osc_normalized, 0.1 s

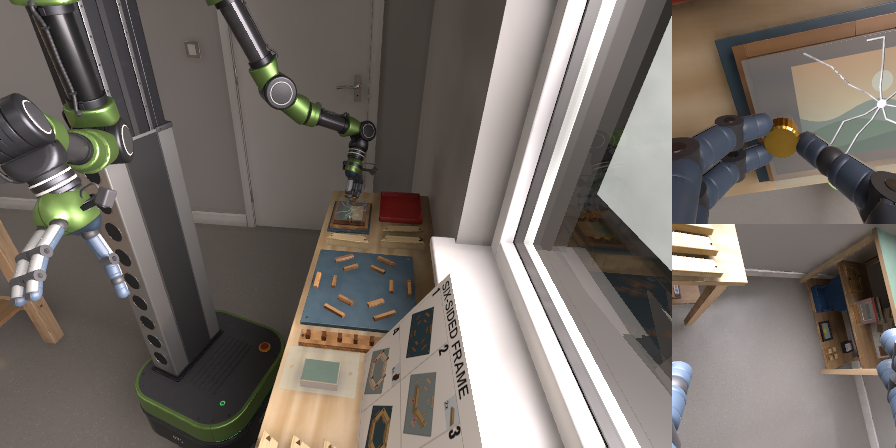R 347 -473 362, 53 -50 -68, 8 -77 63, 126, tips 0 -75 146, 12 74 147, -12 74 147. L 384 478 58, -2 1 -100, 0 -100 -1, 15, tips 0 16 144, 12 -16 145, -12 -14 146. Base. Camera 835 -690 722, -34 77 -53, 91 41 0

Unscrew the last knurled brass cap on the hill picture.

[0.000, 0.000, 0.000, 0.000, 0.000, 0.000, -1.00, 0.000, 0.000, 0.000, 0.000, 0.000, 0.000, 0.000, 0.000, 0.000, 0.002, 0.000, 0.000, 0.001, -0.002, 0.337, 1.00, 0.000, 0.007, 0.002, 0.000, 0.000, 0.000, 0.000, 0.000, 0.000, 0.000, 0.000, 0.000]
